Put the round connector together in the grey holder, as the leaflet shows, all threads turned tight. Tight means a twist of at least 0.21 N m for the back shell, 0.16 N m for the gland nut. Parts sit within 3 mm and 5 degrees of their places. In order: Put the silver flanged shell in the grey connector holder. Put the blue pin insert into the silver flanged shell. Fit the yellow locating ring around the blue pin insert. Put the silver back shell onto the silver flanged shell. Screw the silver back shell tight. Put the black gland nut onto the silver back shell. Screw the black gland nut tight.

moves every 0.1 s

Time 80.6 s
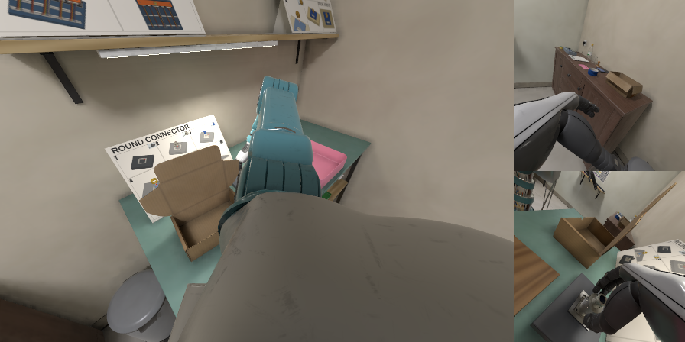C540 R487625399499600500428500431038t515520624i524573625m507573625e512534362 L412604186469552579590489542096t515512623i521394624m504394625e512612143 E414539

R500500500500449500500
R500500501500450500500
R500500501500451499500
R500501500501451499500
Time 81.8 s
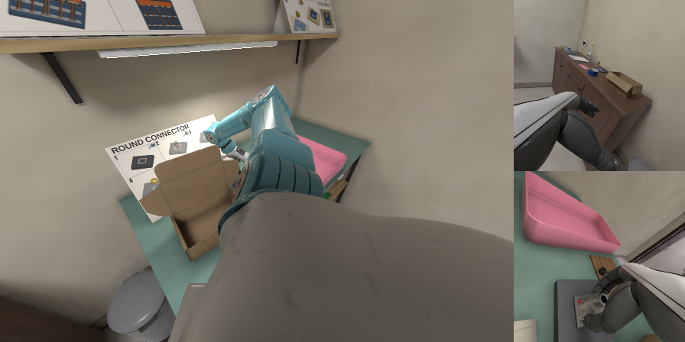C540 R487625399500600500599500490038t515520624i524573625m507573625e509541363 L412604186469552579590489542096t515512623i521394624m504394625e512612143 E414539

R500500499500467500500
R499500499500481500500
R500500500500493500500
hold
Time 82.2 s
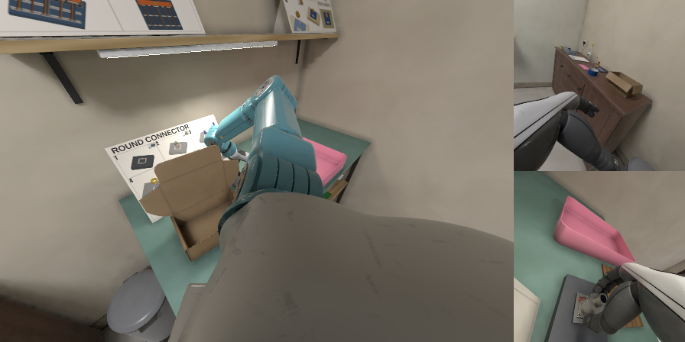C540 R487625399500600500599500515038t515520624i524573625m507573625e511535363 L412604186469552579590489542096t515512623i521394624m504394625e512612143 E414539

R500500500
Rt500501500i500498500m500499500
Rt500505500i500495500m500496500
Rm500496500
Rt500504500i500495500m500496500
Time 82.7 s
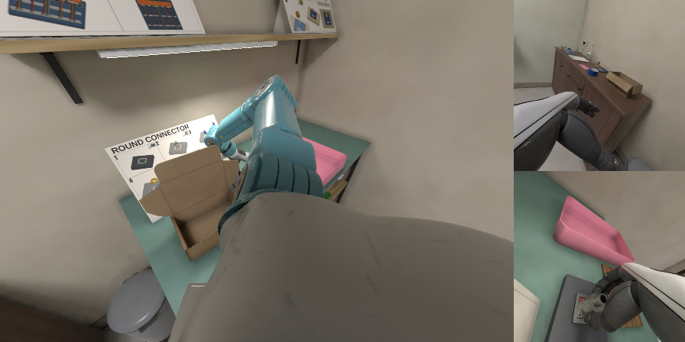C540 R487625399500600500599500514030t515525624i524569625m507569625e511535363 L412604186469552579590489542096t515512623i521394624m504394625e512612143 E414539

Rt500504500i500498500m500496500
Rt500501500i499500500m500496500
Rt501503499i499497499m500499499
Rt502517495i498490497m499493497
Rt503525492i498486496m499490496
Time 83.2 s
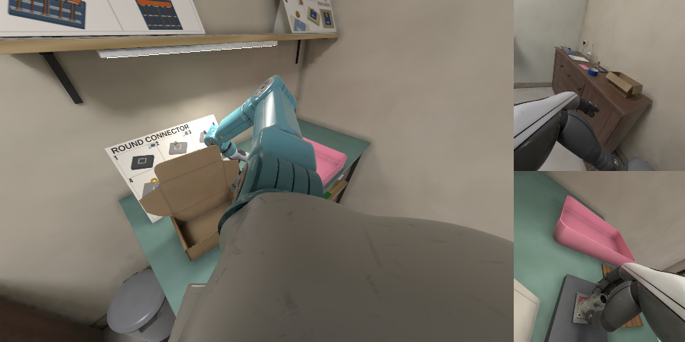C540 R487625398500600500599500514026t515526624i524567625m506567624e511535363 L412604186469552579590489542096t515512623i521394624m504394625e512612143 E414539

Rm499489496
R500500500500501500500
R500501500500510500500t502523493
R500501500500521500500
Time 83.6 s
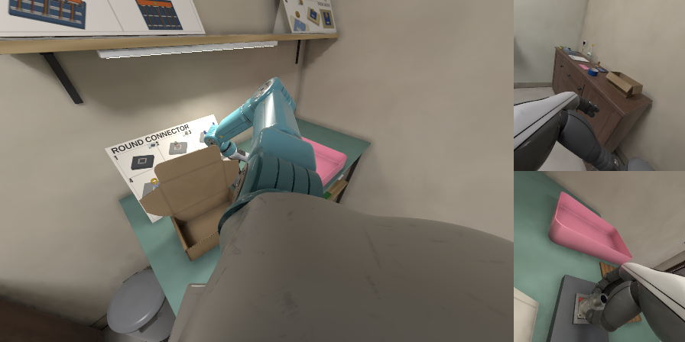C540 R487625399500600500600500504025t515527624i523567625m506567624e510536363 L412604186469552579590489542096t515512623i521394624m504394625e512612144 E414539

R500502501500534500500t503524492i499486496
R500503501500545500500m500489496
R500503500500550500500t504526491i498485496m500488496
R500503500500551500500t504527491
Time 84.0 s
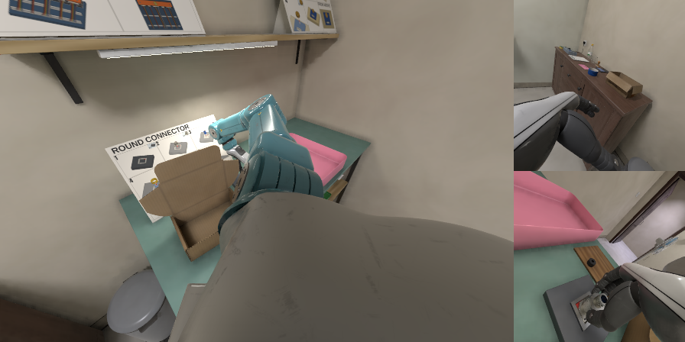C540 R487625399500600500581500441024t514527624i524566625m506567624e506546363 L412604186469552579590489542096t515512623i521394624m504394625e512612144 E414539

R500503501500552500500t504526491i497486496
R500503500500552500500t503524492i498487496m500489496
R500503500500551501500t503523492
R500503500500551501500t503522493i498488496m500490496
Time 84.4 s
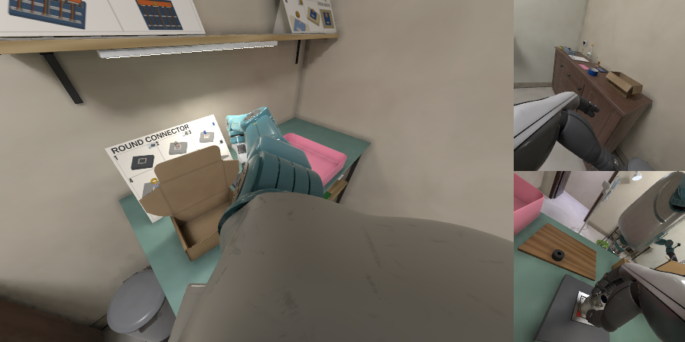C540 R487625399500600500517500401024t514527624i525566625m506567624e502553362 L412604186469552579590489542096t515512623i521394624m504394625e512612144 E414539

R500503500500550500500t503521494i498488497m500490497
R500503501500548500500i498489497m500491497
R499502500500548500500
R499502500500549500500e512460501 Le501500500
